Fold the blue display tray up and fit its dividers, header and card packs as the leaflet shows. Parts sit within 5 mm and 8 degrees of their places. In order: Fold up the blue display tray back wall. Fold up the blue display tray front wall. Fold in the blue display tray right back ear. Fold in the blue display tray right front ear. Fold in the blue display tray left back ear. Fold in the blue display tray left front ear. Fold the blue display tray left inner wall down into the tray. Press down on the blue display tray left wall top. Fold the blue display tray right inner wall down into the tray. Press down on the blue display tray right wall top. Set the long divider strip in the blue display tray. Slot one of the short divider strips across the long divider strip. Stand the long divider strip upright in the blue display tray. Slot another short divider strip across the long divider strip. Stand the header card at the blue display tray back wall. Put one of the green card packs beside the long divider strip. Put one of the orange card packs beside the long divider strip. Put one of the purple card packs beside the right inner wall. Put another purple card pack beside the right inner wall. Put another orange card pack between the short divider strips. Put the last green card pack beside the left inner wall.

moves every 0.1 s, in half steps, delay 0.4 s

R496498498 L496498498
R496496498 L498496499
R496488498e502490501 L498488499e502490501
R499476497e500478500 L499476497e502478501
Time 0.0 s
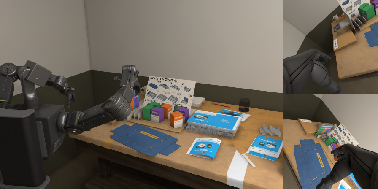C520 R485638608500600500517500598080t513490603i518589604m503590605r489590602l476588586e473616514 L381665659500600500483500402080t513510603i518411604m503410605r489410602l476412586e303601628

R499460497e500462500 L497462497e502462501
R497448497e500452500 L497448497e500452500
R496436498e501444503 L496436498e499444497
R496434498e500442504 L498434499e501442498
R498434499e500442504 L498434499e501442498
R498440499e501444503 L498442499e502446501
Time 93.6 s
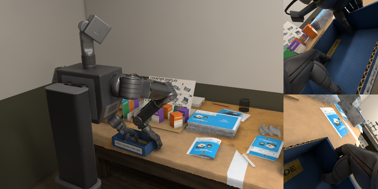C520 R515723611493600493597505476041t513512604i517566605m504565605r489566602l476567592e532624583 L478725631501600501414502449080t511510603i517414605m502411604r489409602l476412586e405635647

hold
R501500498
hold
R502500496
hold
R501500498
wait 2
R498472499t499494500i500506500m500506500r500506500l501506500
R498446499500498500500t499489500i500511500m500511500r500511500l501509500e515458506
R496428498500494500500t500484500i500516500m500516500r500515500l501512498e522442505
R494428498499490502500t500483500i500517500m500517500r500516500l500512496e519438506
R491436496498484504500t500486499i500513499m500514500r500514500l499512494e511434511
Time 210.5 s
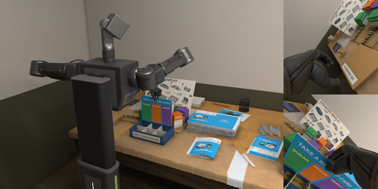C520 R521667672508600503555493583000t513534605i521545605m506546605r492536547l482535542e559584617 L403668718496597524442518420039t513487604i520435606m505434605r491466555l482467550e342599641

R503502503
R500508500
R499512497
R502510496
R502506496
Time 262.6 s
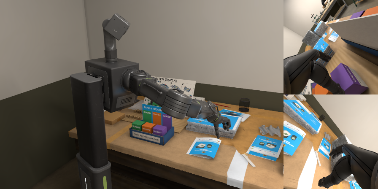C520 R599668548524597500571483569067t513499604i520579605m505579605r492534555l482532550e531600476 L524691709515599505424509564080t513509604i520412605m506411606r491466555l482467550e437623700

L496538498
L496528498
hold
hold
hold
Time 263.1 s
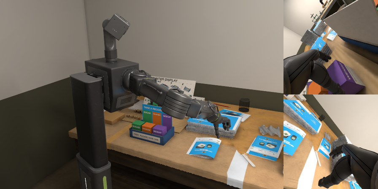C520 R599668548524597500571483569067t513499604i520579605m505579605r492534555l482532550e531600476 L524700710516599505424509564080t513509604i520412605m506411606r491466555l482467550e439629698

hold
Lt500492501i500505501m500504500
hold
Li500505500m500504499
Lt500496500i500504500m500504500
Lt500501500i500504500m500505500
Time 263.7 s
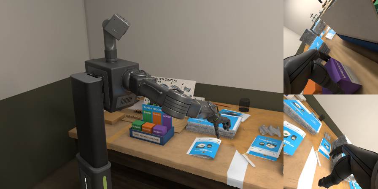C520 R599668548524597500571483569067t513499604i520579605m505579605r492534555l482532550e531600476 L524703709516599505424509564080t513509604i520412605m506411606r491466555l482467550e440630698

Li500505500m500506500
Li500499500m500505500
Lm500505500
Lt500493501i500503500m500503500
Lt500479501i499512500m500509499r500500498l501500498
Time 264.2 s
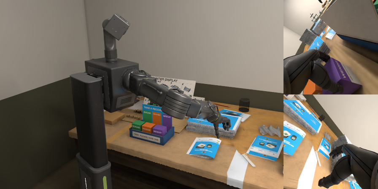C520 R599668548524597500571483569067t513499604i520579605m505579605r492534555l482532550e531600476 L524703709516599505424509564071t513504604i520420605m505420605r491466555l482467550e440630698

Lt501467499i499517500m500515498
Lt502464497i499517500m499518498r500500498
Lt502464497i499518500m499519498r500500498l501500498
Lr500500498
L498486499r500500498l500500498
L498462499r500500498l500500498
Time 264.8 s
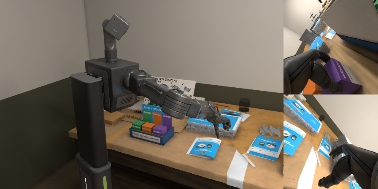C520 R599668548524597500571483569067t513499604i520579605m505579605r492534555l482532550e531600476 L524703710516599505424509564066t513501605i520422605m505422605r491466553l482467548e440630698

L498434499e484460517
L498408499r500500498l500500498
L498386495
R496498498 L498368490
L501358477t500464496m500518497r500499498l500499499
L505356461503498499500e472432516
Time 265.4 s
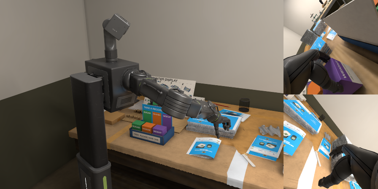C520 R599668548524597499571483569067t513499604i520579605m505579605r492534555l482532550e531600476 L524695710516599505424509564066t513501605i520422605m505422605r492466550l482467545e437625700

L510364439e479436513
L512376418503496497500e483440510
L512392397503496497500e491450507
L513408380504496495500e496458505
L511424368504496495500e509460504
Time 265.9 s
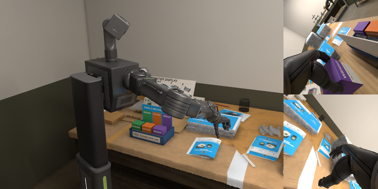C520 R599668548524597499571483569067t513499604i520579605m505579605r492534555l482532550e531600476 L525669705516598507423508563066t513501605i520422605m505422605r492465548l482466543e431612703

L508438360504496495500
L501454356504494495500
L493468350504494495500
L486492351507492494500
L482518356508492492500
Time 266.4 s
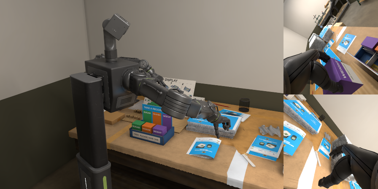C520 R599668548524597499571483569067t513499604i520579605m505579605r492534555l482532550e531600476 L528651682518598511421508561066t513501605i520422605m505422605r492465547l482466543e430603704

L486554377508492492500
L498588406506492492500
L510616439506492492500
L518634466508490492500
L517618485508492492500
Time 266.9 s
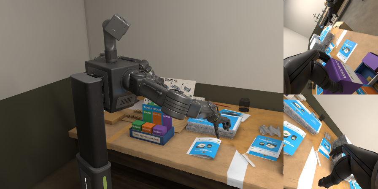C520 R599668548524597500571483569067t513499604i520579605m505579605r492534555l482532550e531600476 L527651654521596518418507558066t513501605i520422605m505422605r492465547l482466543e439604704

L509578493
hold
hold
hold
hold
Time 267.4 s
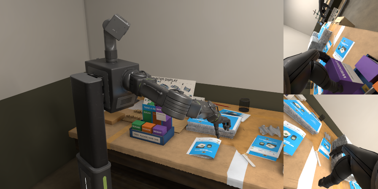C520 R599668548524597499571483569067t513499604i520579605m505579605r492534555l482532550e531600476 L530673646524594523416508553066t513501605i520422605m506422605r492465547l482466543e447621700

L497500501509500495500
L499506502515500491500
L501526503515500491500
L501550507
L503566508e499532487
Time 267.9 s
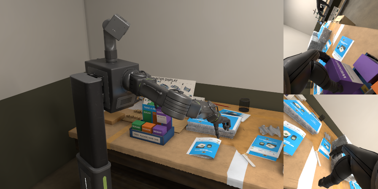C520 R599668548524597500571483569067t513499604i520579605m505579605r492534555l482532550e531600476 L530675646525594524416509553066t513501605i520422605m506422605r492465547l482466543e447622699

L501570507e500532485
L500558504e501526487
L497544503
L497530501
L496524500
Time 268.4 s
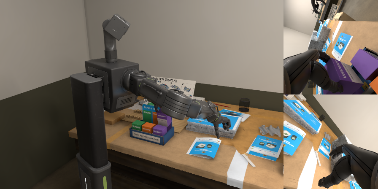C520 R599668548524597500571483569067t513499604i520579605m505579605r492534555l482532550e531600476 L532684647528591530416508554066t513501605i520422605m506422605r492465547l482466543e447628697

L500518504494500504500
L502514510488500508500
L504508510488500508500
hold
hold
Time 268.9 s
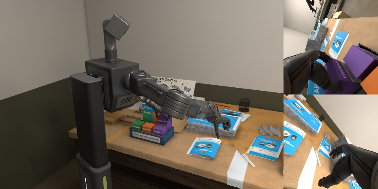C520 R599668548524597500571483569067t513499604i520579605m505579605r492534555l482532550e531600476 L532692648528592529416508554066t513501605i520422605m506422605r492465547l482466543e446632696

hold
hold
L500504506490500504500
L504514512481498509500
L505526515478498511500
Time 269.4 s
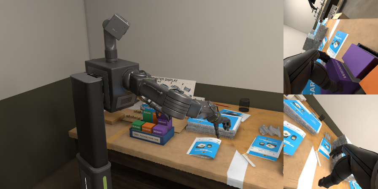C520 R599668548524597500571483569067t513499604i520579605m505579605r492534555l482532550e531600476 L533693649524594524416508553066t513501605i520422605m506422605r492465547l482466543e447630696

L502536510
L500538506492500503500
L497534501
L497528501
L496524498
L496516498
